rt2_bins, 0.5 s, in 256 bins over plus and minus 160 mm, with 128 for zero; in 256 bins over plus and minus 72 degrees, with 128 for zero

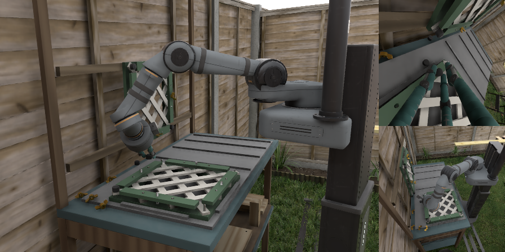R 554 253 109, 38 -69 -61, 25 -56 79, 27. Base. Camera -268 1095 476, 58 -78 -22, -80 -60 -1

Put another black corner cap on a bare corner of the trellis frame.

0 40 162 129 143 131 100 210 128 128 128
